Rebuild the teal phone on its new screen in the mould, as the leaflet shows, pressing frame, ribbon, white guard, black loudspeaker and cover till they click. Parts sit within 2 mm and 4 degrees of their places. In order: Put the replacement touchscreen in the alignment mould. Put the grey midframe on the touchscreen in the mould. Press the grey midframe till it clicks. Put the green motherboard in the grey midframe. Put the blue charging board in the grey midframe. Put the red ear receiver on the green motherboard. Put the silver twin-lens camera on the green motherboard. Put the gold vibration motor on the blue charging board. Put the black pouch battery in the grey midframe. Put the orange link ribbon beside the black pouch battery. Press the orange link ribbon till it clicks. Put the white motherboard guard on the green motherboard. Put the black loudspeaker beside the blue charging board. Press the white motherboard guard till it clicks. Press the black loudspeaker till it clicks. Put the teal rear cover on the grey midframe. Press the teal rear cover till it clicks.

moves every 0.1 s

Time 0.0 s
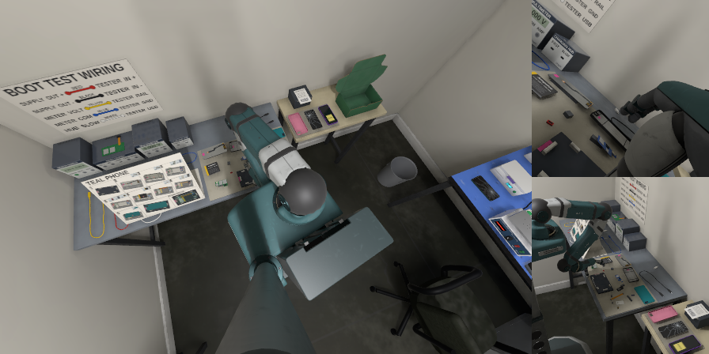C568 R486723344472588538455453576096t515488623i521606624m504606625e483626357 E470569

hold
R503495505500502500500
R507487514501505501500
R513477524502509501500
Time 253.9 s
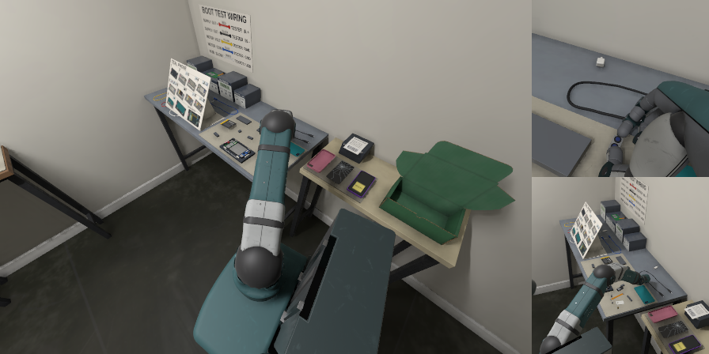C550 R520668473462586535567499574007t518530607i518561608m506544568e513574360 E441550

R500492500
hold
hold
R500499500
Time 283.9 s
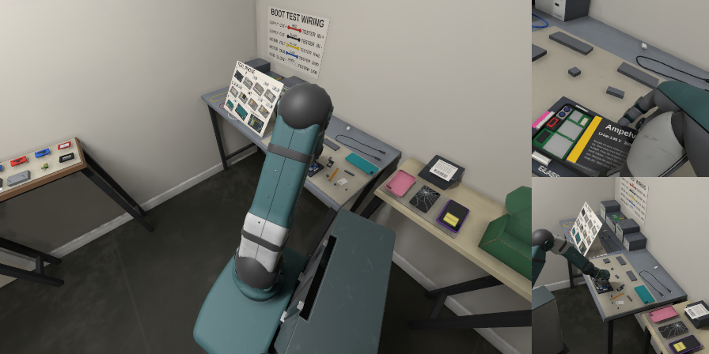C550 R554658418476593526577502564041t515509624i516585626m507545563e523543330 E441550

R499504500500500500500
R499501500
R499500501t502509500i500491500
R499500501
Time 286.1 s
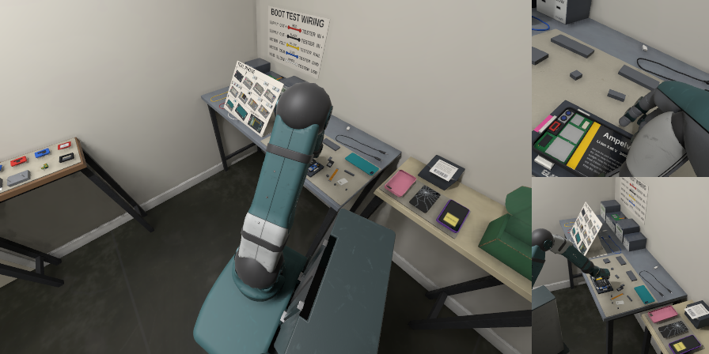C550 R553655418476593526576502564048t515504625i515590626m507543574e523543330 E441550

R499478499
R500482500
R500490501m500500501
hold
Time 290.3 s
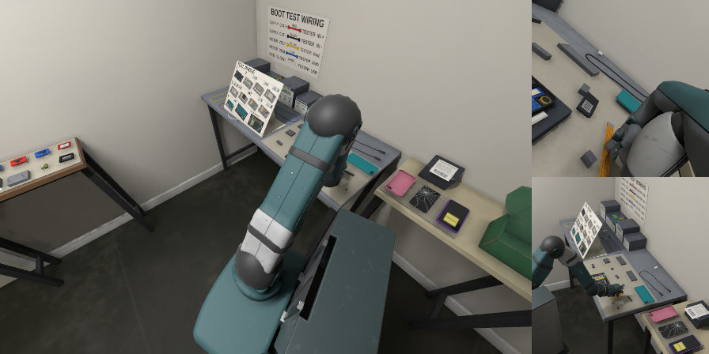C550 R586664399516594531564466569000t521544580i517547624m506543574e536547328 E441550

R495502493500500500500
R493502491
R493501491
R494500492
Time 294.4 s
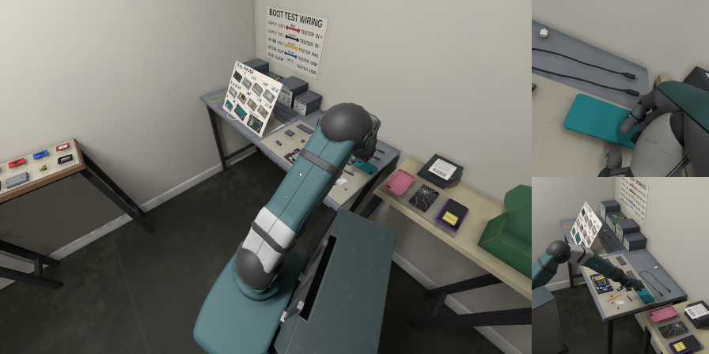C550 R608654409489596527590498544013t517526606i518565607m506543574e543551328 E441550

Rt500501500i500500501m500501500 B521500490
Rt500501500m500500501 B529500488
R500500500i499505502 B536500486
Rt500499501 B543500482
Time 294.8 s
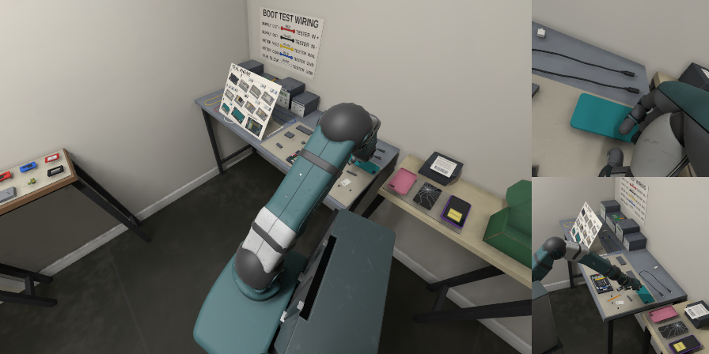C550 R609654409489596527590498544011t517528606i517566608m506543574e544551327 E441550

B549500476
R500500500 B555499471
B560499467
B564499465
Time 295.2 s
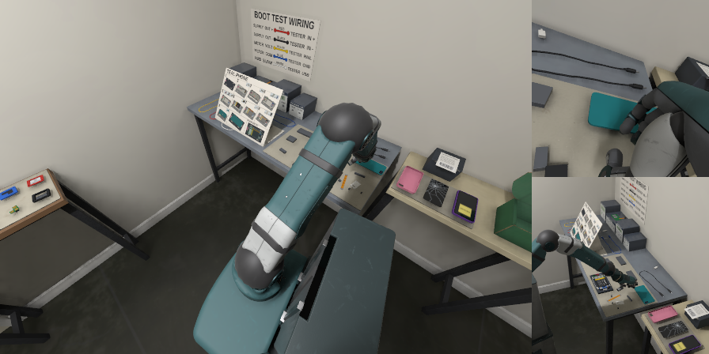C550 R609654408489596527590498544012t517528607i517566608m506543574e545551327 E441550

B568499462
B570499459
B571498457
B571498456
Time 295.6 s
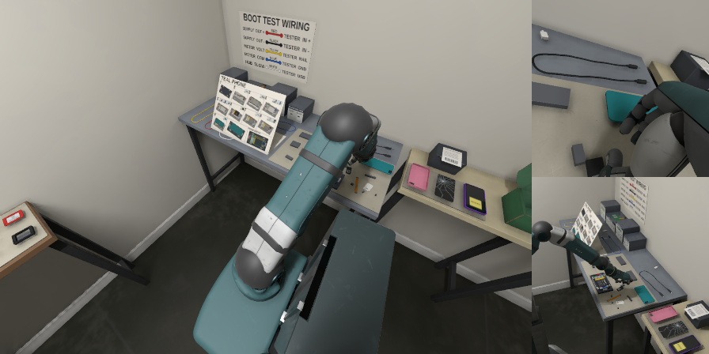C550 R609654408489596527590498544012t517528607i517566608m506543574e546551327 E441550

R501500499 B571498457
B569498458
B566498458
B563498461
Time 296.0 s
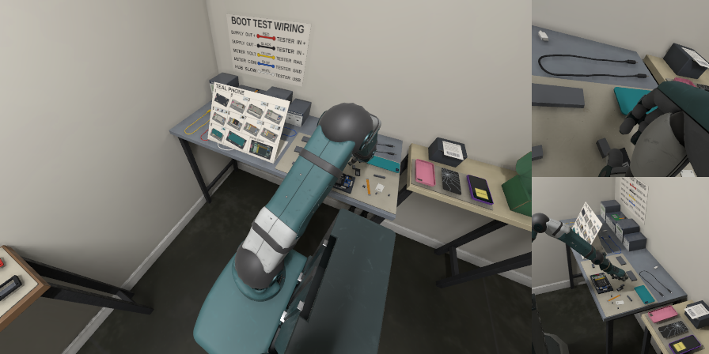C550 R609654408489596527590498544012t517528607i517566608m506543574e545551327 E441550

B559498464
B554499467
B548499471
R500500500 B541499474
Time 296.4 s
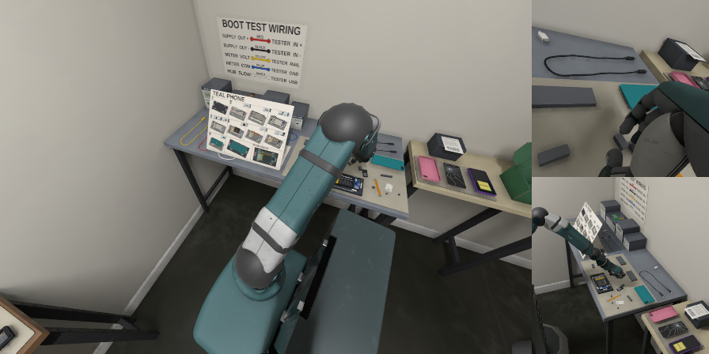C550 R609654408489596527590498544012t517528607i517566608m506543574e545551327 E441550

B534499479
B527500484
R500500500 B519500489
B510500493
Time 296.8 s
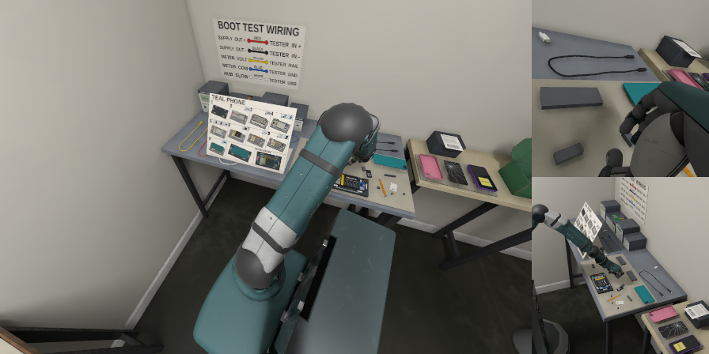C550 R609654408489596527590498544012t517528607i517566608m506543574e544551328 E441550

B504500494
B506500487
B512500473
R499500501 B520499458
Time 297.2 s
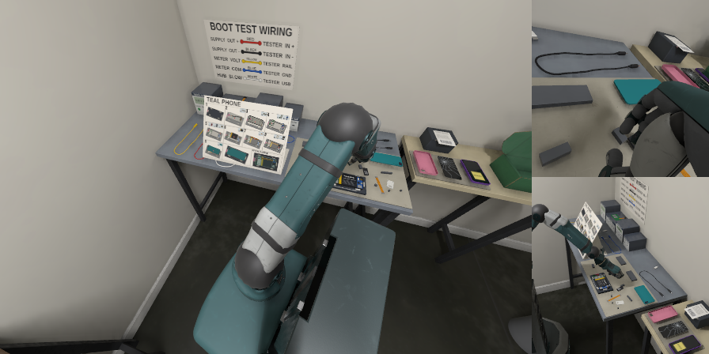C550 R609654408489596527590498544012t517528607i517566608m506543574e543551328 E441550

R500500500 B526499446
R501500499500501500500 B531498438
B534498432
B536498428
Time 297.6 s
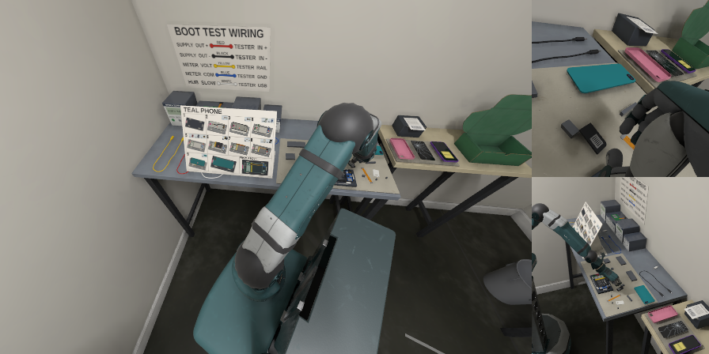C550 R609654408489596527590498544012t517528607i517566608m506543574e544551328 E441550

R500500500500500500500 B536498428
B534498429
B531498436
R500500500 B527498446
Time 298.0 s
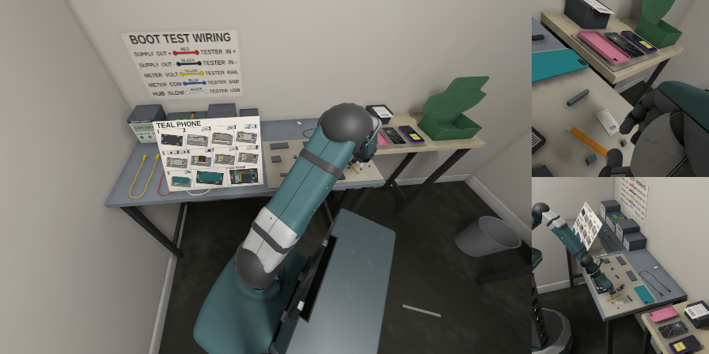C550 R609654408489596527590498544012t517528607i517566608m506543574e544551328 E441550

B521499458
B514499472
R501500500 B507499486
R500500501
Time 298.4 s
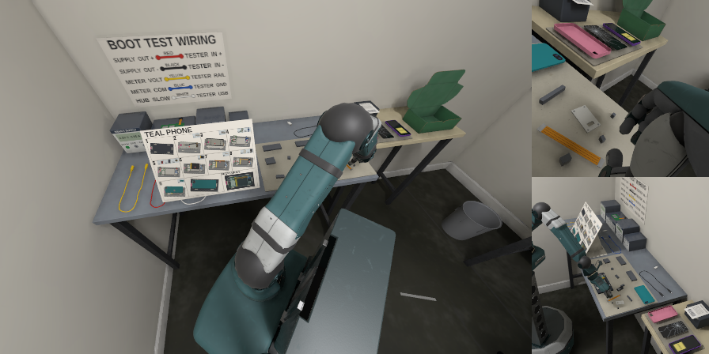C550 R609654408489596527590498544012t517528607i517566608m506543574e543551328 E441550

hold
hold
R502510499 B500500500
R505520499500501500500
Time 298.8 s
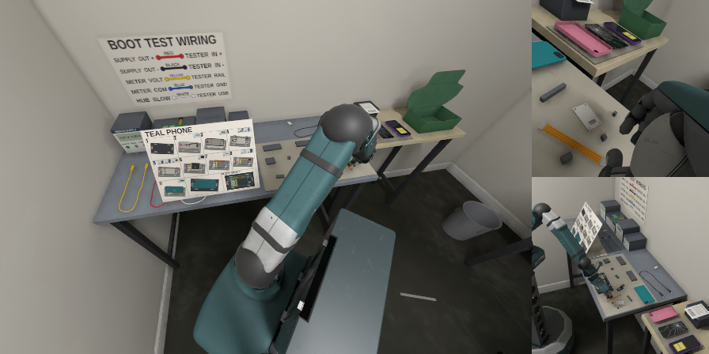C550 R609657408489596527590498544012t517528607i517566608m506543574e544552329 E441550

R504522500
R502516500
R500508499
hold
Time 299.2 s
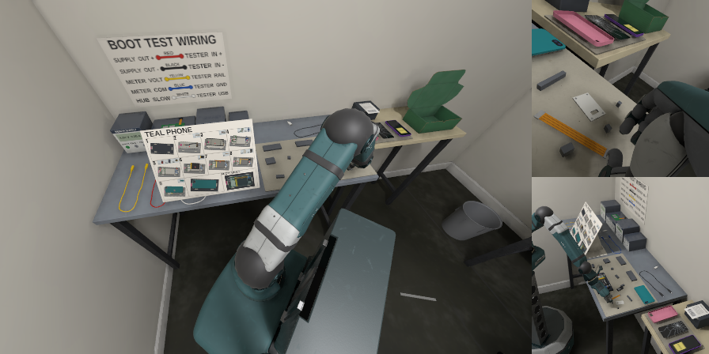C550 R610662408489596527590498543012t517528607i517566608m506543574e546555331 E441550

hold
R500508500
R500515500
R500515501
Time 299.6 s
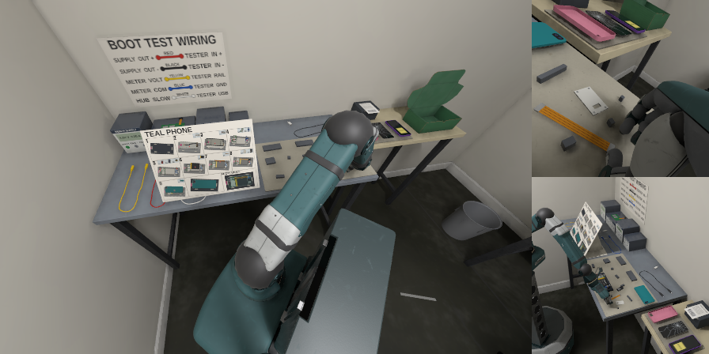C550 R610667408489596527590498543012t517528607i517566608m506543574e547557332 E441550

R499511500
R499506499
hold
R500502500
hold
Rt500505501i501495500
hold
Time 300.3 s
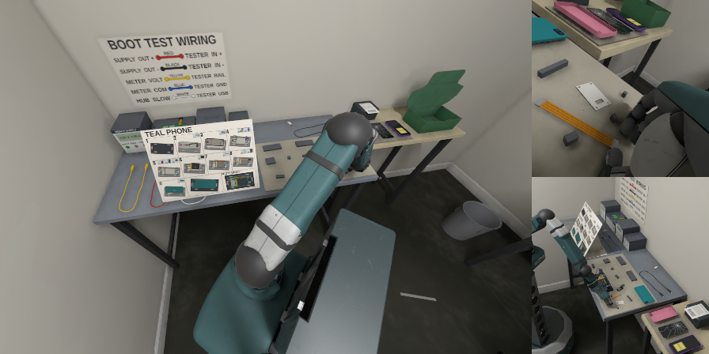C550 R610668409489596527590498543011t518529606i517566608m506543574e548558333 E441550

Rt500504500i501495500
Rt500502500i501495500
Ri500495500
Rt499502500i500495499
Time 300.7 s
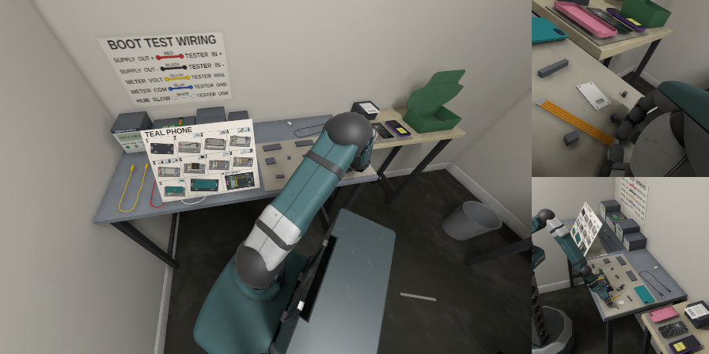C550 R610668408489596527590498543003t518533606i519559608m506543574e548558333 E441550

Rt499503500i500495499
Rt500503500i501495500
Rt500499500i500499500
Rt500501499i500498498m500500498
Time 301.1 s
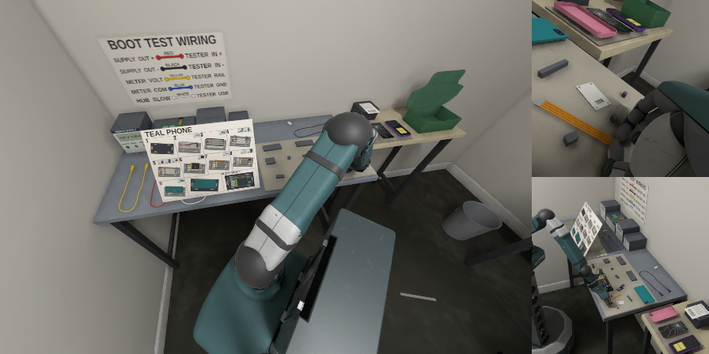C550 R610668408489596527590498543001t518534607i519556609m506543574e548558333 E441550

Rt500502499i500498498m500500497
Rt500503499i501497499m500500497
Rm500500497
Rm500500497
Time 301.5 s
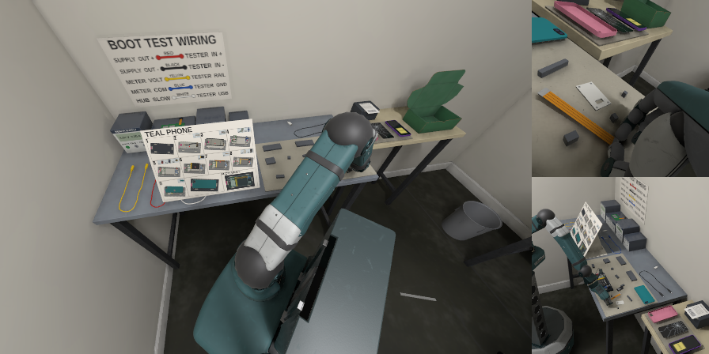C550 R610668408489596527590498543000t518534606i519556608m506543571e548558333 E441550

hold
R500501500m500500497
R500496500
R500492500
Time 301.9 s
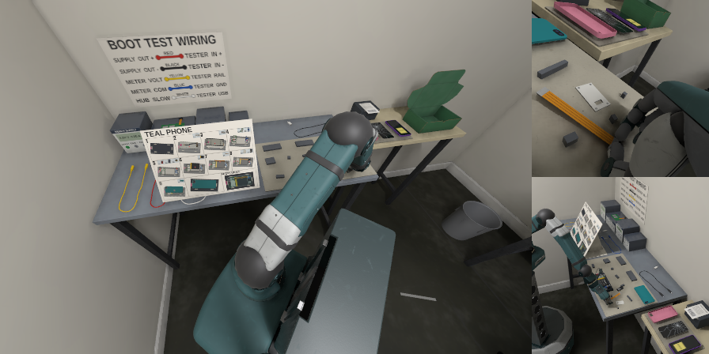C550 R610667408489596527590498543000t518534606i519556608m506544567e548558332 E441550

R500493500
Ri500498498
hold
Rm500500501
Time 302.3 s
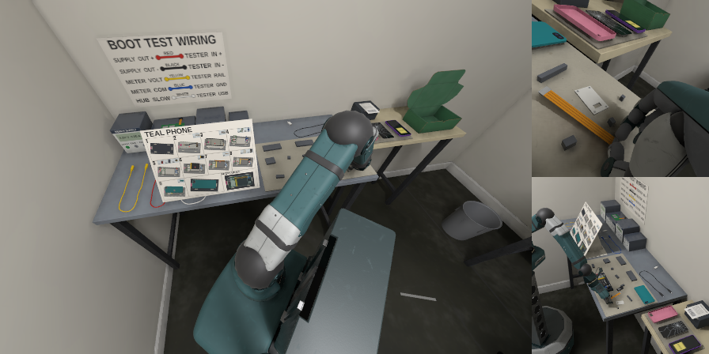C550 R610666408489596527590498543000t518534606i519556608m506544567e547557332 E441550

R500499500t499501499
R500495500
R499489500
R496481501499498499500
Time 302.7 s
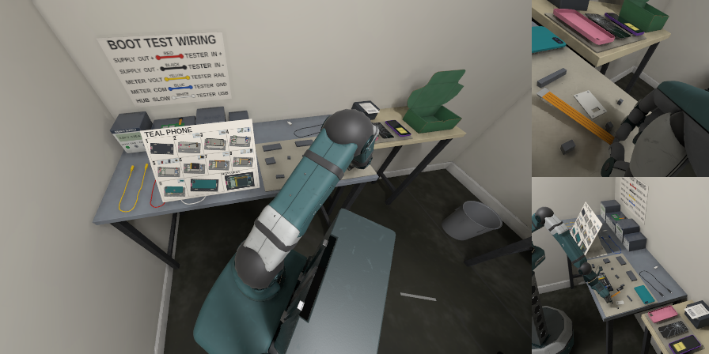C550 R610663408489596527590498543000t518534606i519556608m506543568e547556331 E441550

R490476501498495498500
R477477503495488495500
R465482504492482492500
R468487504493483492500
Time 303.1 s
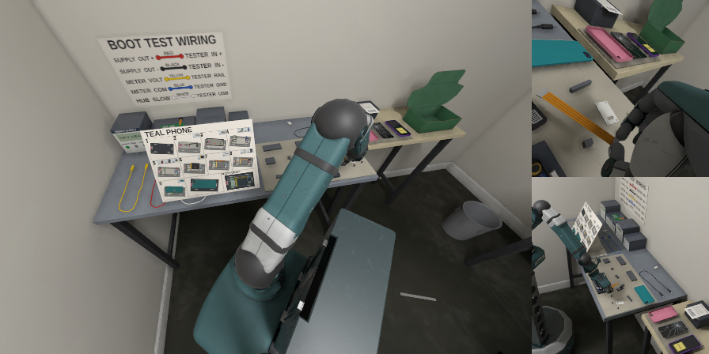C550 R600654409494598518580494560000t518534606i519556608m506543568e540549328 E441550

R477491503495488495500
R488496502497494498500
hold
hold
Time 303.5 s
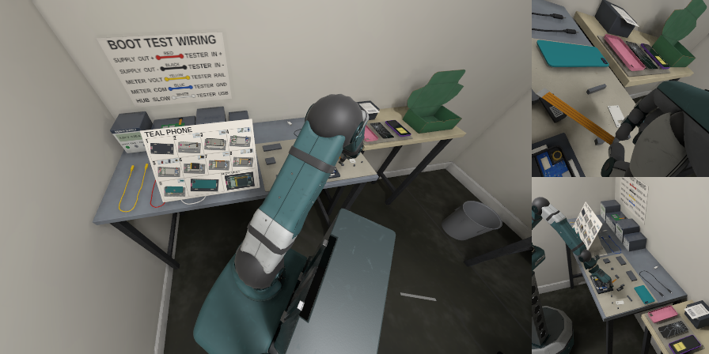C550 R595652409496599514574494566000t518534606i519556608m506543568e537546327 E441550

hold
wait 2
B500500504
B500500515
B500500531
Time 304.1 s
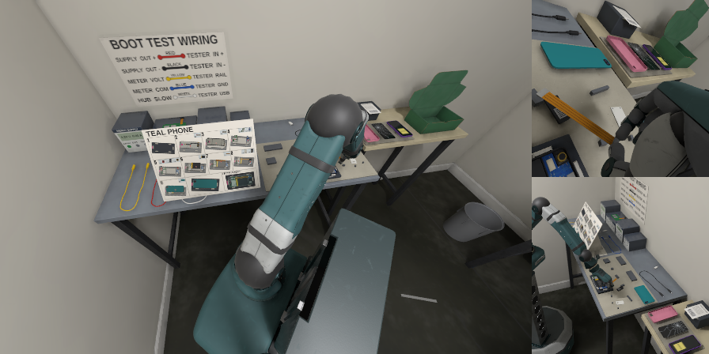C550 R595653409495599514575494566000t518534606i519556608m506543568e536546327 E441550

R499500500 B500500547
R499500500 B500500559
R499500500 B500500566
B500500570
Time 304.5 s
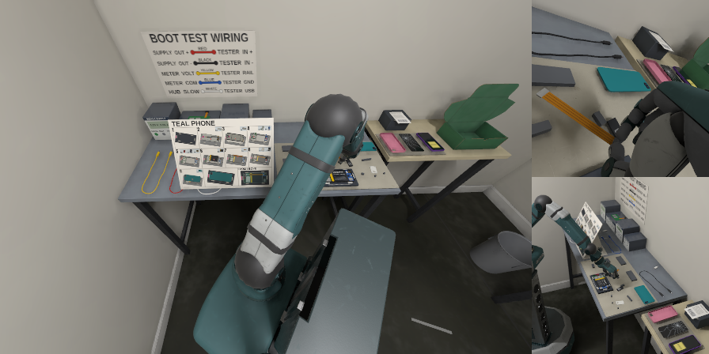C550 R595653409495599514574494566000t518534606i519556608m506543568e536546327 E441550

B500500569
B500500564
B500500554
B500500542
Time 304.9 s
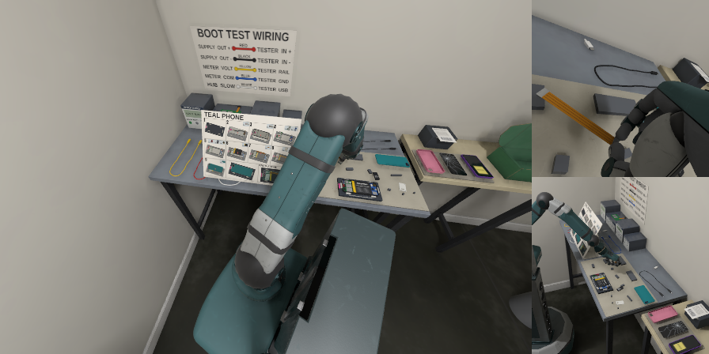C550 R595653409495599514574494566000t518534606i519556608m506543568e536546327 E441550

B500500526
R500499500 B500500511
R501499500 B496500503
R501500500 B488500505
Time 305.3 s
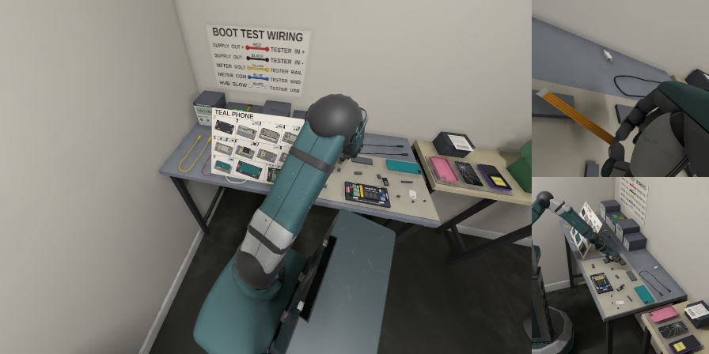C550 R596652409496599514575494566000t518534606i519556608m506543568e537546327 E441550

B480500510
B472500515
B464499519
B457499524
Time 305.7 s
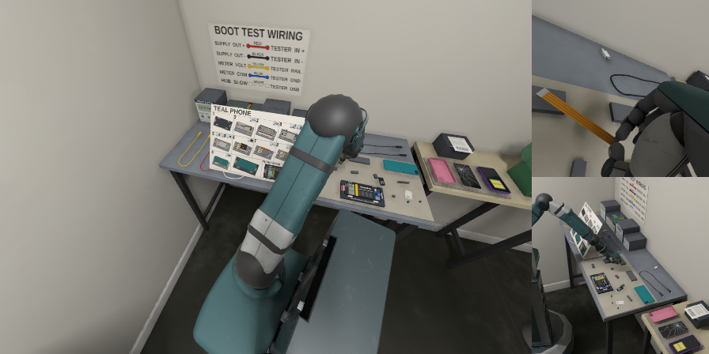C550 R596653409496599514575494566000t518534606i519556608m506543568e537546327 E441550

R500500500 B451499526
B446499529
B440498533
B436498536
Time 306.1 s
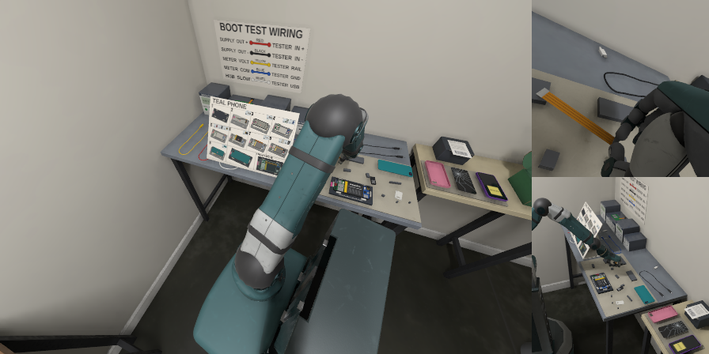C550 R595653409495599514575494566000t518534606i519556608m506543568e537546327 E441550

B432498537
R500500500 B430498538
B428497540
B428497540
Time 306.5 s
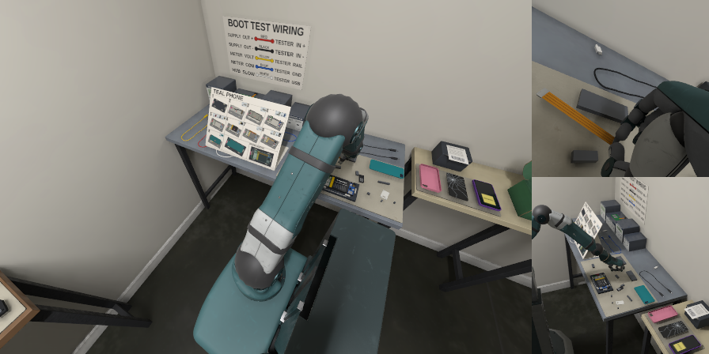C550 R595652409495599514575494566000t518534606i519556608m506543568e537546327 E441550

B428497538
B430498537
B432498537
B435498536
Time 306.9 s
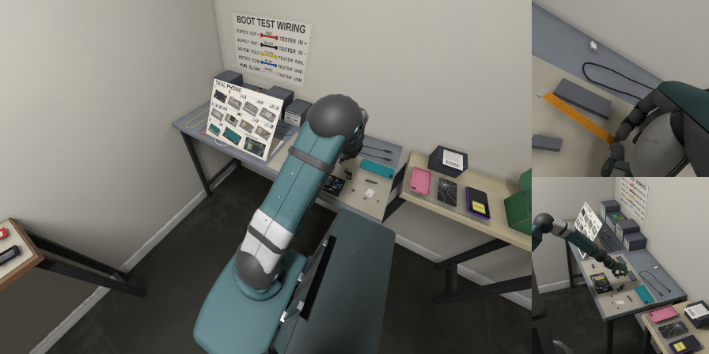C550 R595652409495599514575494566000t518534606i519556608m506543568e536546327 E441550

B439498534
B444498531
B449498528
B455499524
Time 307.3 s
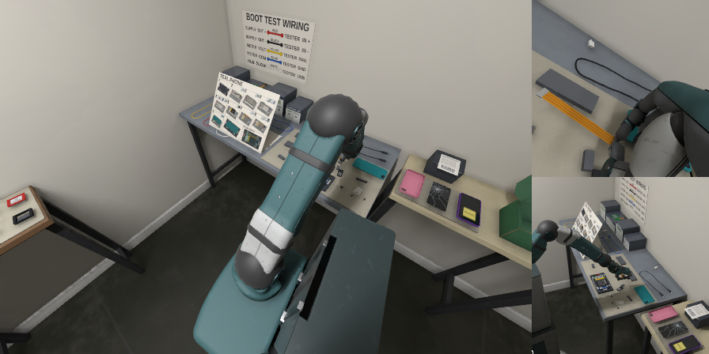C550 R595652409495599514575494566000t518534606i519556608m506543568e536546327 E441550

B462499519
B469499517
R500500500 B477499513
B485499507
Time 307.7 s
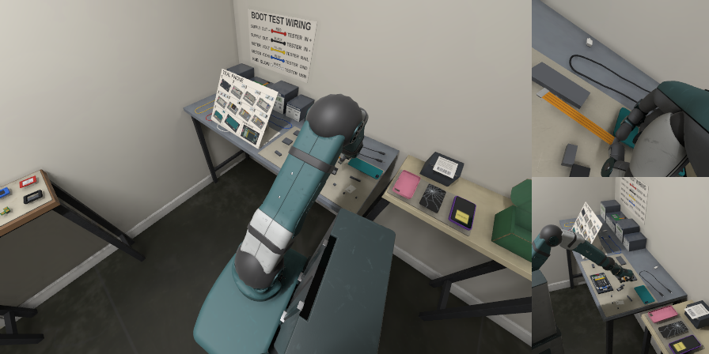C550 R595653409495599514575494566000t518534606i519556608m506543568e536546327 E441550

B493499503
hold
hold
hold
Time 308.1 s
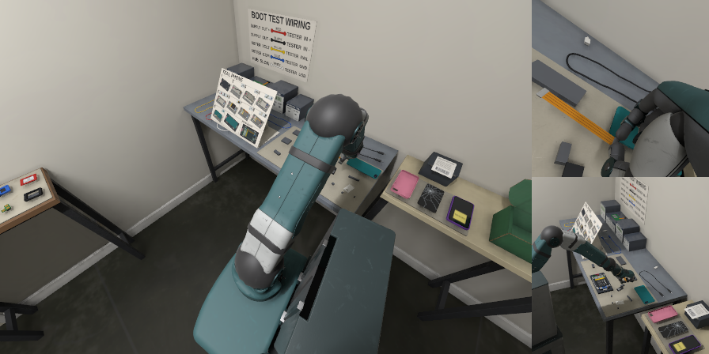C550 R595653409495599514575494566000t518534606i519556608m506543568e537546327 E441550

Rt500502499i500498499
hold
hold
hold
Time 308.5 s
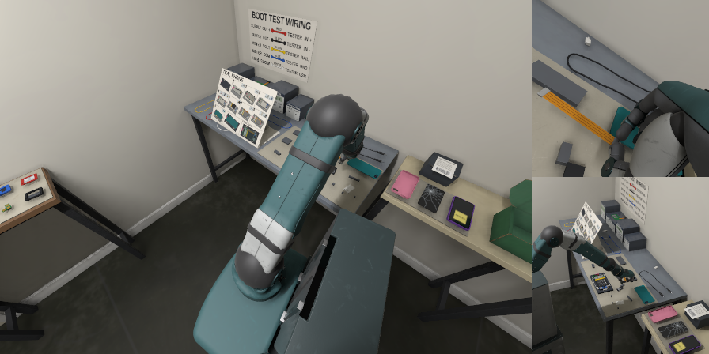C550 R595653409495599514575494566000t518534606i519556608m506543568e537546327 E441550

hold
R488500497500499500500 B500500500
R473501492500497500500
R459501487500496500500
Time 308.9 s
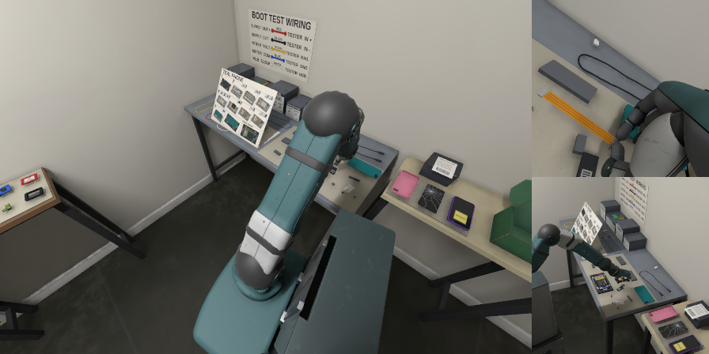C550 R588653407495599514573494568000t518534606i519556608m506543568e534544326 E441550

R450503483500495501500
R450507482500494501500
R458512484500495500500
R475517491
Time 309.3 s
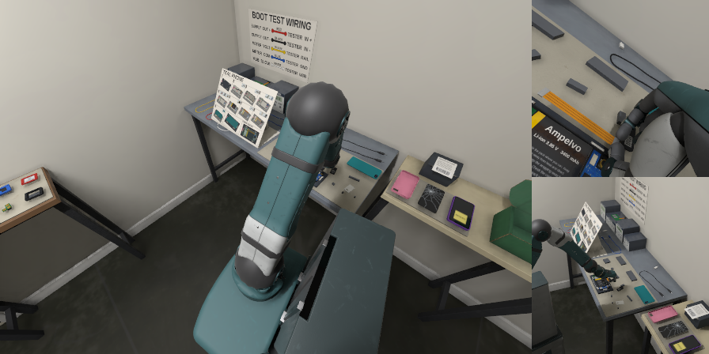C550 R570657399494599514568493573000t518534606i519556608m506543568e526539321 E441550

R490518497499499501500
R498512500
hold
hold
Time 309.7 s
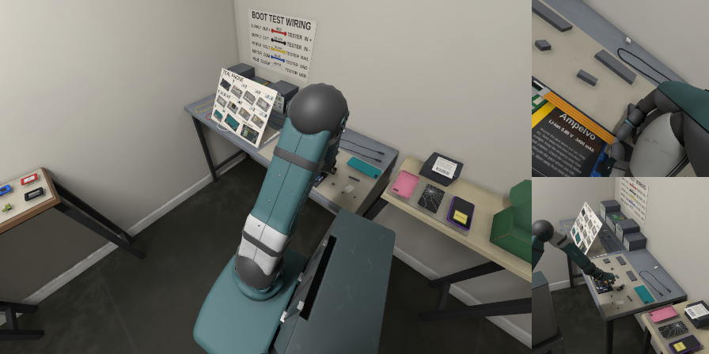C550 R569661399493599513567495574000t518534606i519556608m506543568e527540324 E441550

R499505500
R499509500500499500500
R499507500
hold
